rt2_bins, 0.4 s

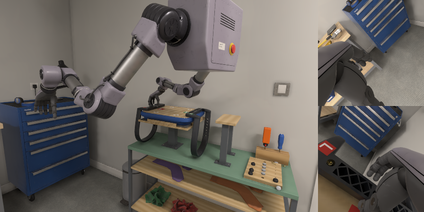R 659 -352 1017, 0 0 -100, 97 26 0, 50, tips 15 14 125, 23 79 126, 5 79 125, -14 79 122, -35 79 109. L 592 425 1066, 0 0 -100, -100 0 0, 96, tips 15 12 123, 26 -105 124, 5 -106 125, -16 -106 122, -40 -102 103. Base. Camera -382 655 1263, 69 -71 -17, -71 -70 2

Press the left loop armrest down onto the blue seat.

0 128 128 148 128 128 128 123 128 128 128 128 128 128 128 128 128 128 128 128 128 128 128 128 128 128 128 128 128 0 128 128 128 128 128 128 128 128 128 128 128 128 128 128 128 128 128 128
